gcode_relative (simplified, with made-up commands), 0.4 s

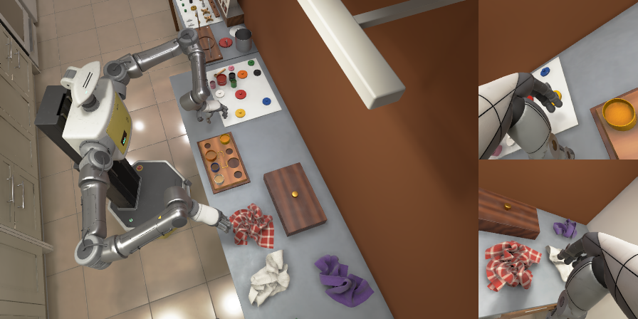R 577 -458 1116, 0 0 -100, 97 -26 0, 104, tips 9 -10 133, 25 112 135, 7 113 135, -11 113 131. L 553 134 960, 1 0 -100, -87 -49 -1, 68, tips 12 -9 134, 25 -93 135, 7 -93 135, -11 -43 71. Base. Camera 723 -833 2366, -3 46 -89, 100 1 -3

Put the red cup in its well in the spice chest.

T2 G91 G1 X2.1 Y93.5 Z-0.4 A-0.2 B0.1 C12.2 S67.9
